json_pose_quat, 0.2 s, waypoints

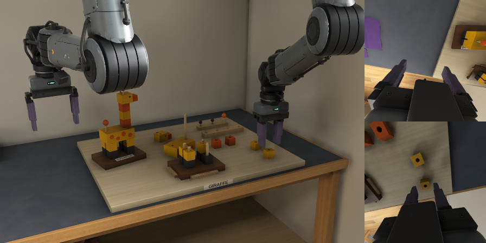R 196 -299 73, 0 0 -100, -11 -99 0, 42. L 320 300 200, 0 0 -100, 0 -100 0, 94. Base. Camera -684 421 522, 85 -41 -33, -44 -90 -2
{"right": {"position": [0.196, -0.299, 0.073], "rotation": [0.001, 0.998, -0.056, -0.001], "gripper": 0.042}, "left": {"position": [0.320, 0.300, 0.200], "rotation": [0.000, -1.000, 0.000, 0.000], "gripper": 0.094}, "base": [0.000, 0.000, 0.000]}

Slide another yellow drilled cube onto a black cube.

{"right": {"position": [0.196, -0.299, 0.047], "rotation": [0.001, 0.998, -0.060, -0.001], "gripper": 0.030}}
